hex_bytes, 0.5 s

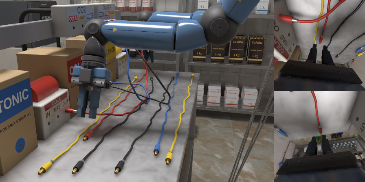R 63 297 1398, 11 91 41, -97 0 26, 21. L -133 297 704, -11 91 -40, 97 0 -26, 21. Base. Camera 364, 0 31 95, 100 0 0

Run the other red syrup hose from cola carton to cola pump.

8DE866A13800800800C718C882AA25800800800C73800800800
